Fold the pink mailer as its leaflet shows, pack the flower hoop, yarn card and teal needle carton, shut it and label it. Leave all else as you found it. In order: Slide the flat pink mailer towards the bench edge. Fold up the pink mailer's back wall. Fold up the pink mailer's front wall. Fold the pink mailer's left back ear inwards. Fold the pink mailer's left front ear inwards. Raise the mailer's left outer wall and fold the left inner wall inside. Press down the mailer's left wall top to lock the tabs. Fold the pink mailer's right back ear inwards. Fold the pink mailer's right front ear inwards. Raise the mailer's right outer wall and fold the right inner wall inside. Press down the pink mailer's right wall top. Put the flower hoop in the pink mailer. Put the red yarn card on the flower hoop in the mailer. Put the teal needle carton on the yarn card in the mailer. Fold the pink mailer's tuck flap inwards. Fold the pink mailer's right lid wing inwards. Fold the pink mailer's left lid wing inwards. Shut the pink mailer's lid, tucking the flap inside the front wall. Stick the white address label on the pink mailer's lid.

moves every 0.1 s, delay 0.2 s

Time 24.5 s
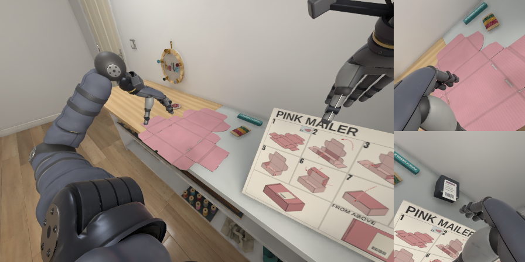C537 R570533319500600500568500573096t515488623i521606624m504606625r487607622l472604602e596508236 L458567367500600500432500427096t515512623i521394624m504394625r487393622l472396602e391572319 E543537

hold
R500498500 L500498500
R500494500e500494500 L500494500e500494500
R500489500e500488500 L500489500e500489499
R500484499e501484500 L500484499e500484499
R500480499e500481500 L500480499e500480500
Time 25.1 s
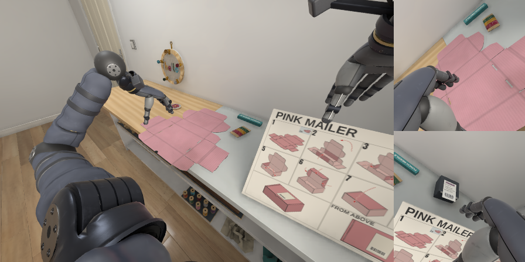C537 R570533319500600500568500573096t515488623i521606624m504606625r487607622l472604602e595508236 L458567367500600500432500427096t515512623i521394624m504394625r487393622l472396602e391572319 E543537

R500475500e499478500 L500475500e501477502
R500474500e498477500 L500474500e501477502
R500478500e499479500 L500478500e500478501
R500481499e500481500 L500480500e500480500
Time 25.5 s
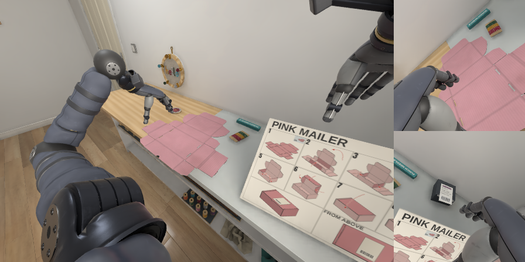C537 R570531319500600500568500573096t515488623i521606624m504606625r487607622l472604602e595507236 L458565367500600500432500427096t515512623i521394624m504394625r487393622l472396602e392571319 E543537

R500480500e500480500 L500480500e500481501
R500481500e500480500 L500481499e500481500
R500480500e500481500 L500481499e500481500
R500481499e500481500 L500481500e500481500
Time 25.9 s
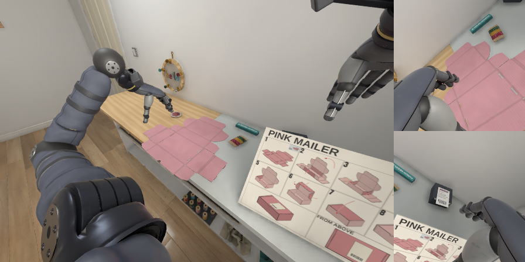C537 R570531319500600500568500573096t515488623i521606624m504606625r487607622l472604602e595508236 L458565367500600500432500427096t515512623i521394624m504394625r487393622l472396602e392572319 E543537

R500482500e501481500 L501482500e500481500
R500481500e501480500 L501481500e500480499
R500478500e500479500 L500478500e500478500
R500478499e500479500 L499478500e500479500
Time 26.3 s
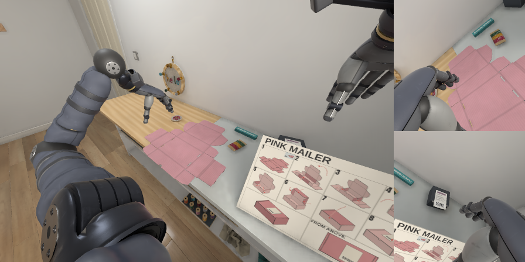C537 R570531319500600500568500573096t515488623i521606624m504606625r487607622l472604602e595509236 L458565367500600500432500427096t515512623i521394624m504394625r487393622l472396602e392572319 E543537

R500479499e500479500 L500479499e500479500
R500479500e500479500 L500479499e500479500
R500480500e500479500 L500480500e500480500
R500480500e500480500 L500480500e500480500
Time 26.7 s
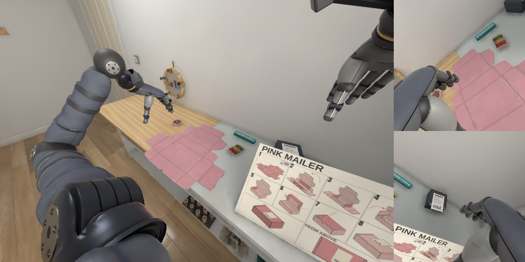C537 R570531319500600500568500573096t515488623i521606624m504606625r487607622l472604602e595507236 L458565367500600500432500427096t515512623i521394624m504394625r487393622l472396602e392571320 E543537

R500480500e500480500 L500480500e500480500
R500483500e501481500 L500482500e499481498
R500488500e502484500 L500488500e498484497
R501494499e502491499 L500494499e499491498
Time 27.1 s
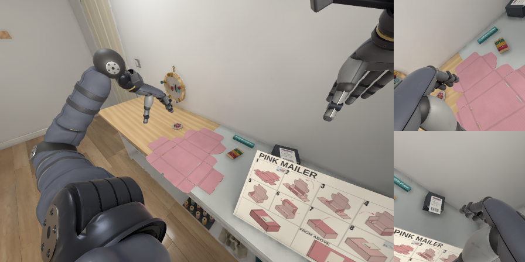C537 R570532319500600500568500573096t515488623i521606624m504606625r487607622l472604602e595508236 L458565367500600500432500427096t515512623i521394624m504394625r487393622l472396602e392571319 E543537

hold
R500499500
hold
R500499500
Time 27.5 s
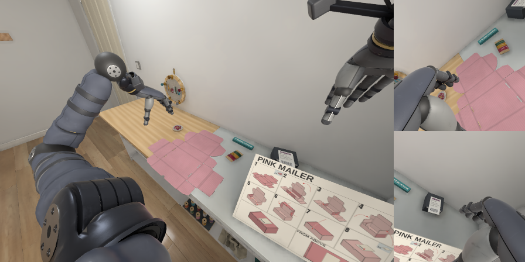C537 R570533319500600500568500573096t515488623i521606624m504606625r487607622l472604602e596508235 L458567367500600500432500427096t515512623i521394624m504394625r487393622l472396602e391572318 E543537

hold
Rt500499500i500501500
Rt500494498i500507497m500504498r500502499 L501499500
Rt500486493i500516491m500512493r500508496l500504497
Rt500480487i500521485m500519487r500514491l499511492
Rt500482486i500518487m500519486r500516489l499515488
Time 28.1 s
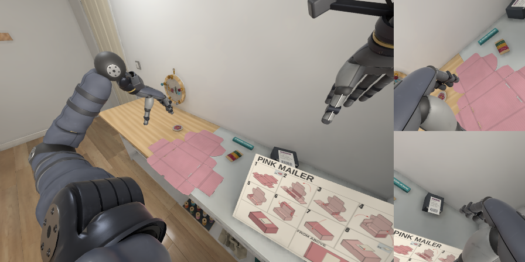C537 R570533319500600500568500573096t515482621i521611622m504611623r487609620l472605602e595508236 L458567367500600500432500427096t515512623i521394624m504394625r487393622l472396602e391572319 E543537

Rt499489490i500511489m500513489r500516488l498515486
Rt500496495
Rt500498498r500506494
Rl499504496
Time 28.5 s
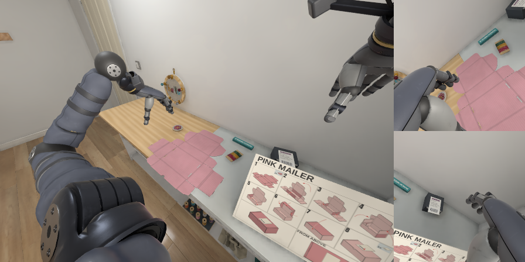C537 R570533319500600500568500573096t515465608i521629609m504629609r487627608l471619590e596508236 L458567367500600500432500427096t515512623i521394624m504394625r487393622l472396602e391572319 E543537

hold
Rl499504496 Li501500500r500507501l500501500
Rl499503496 Li502500500m501500500r500533498l502518507
Lm502500500r502561474l505549500
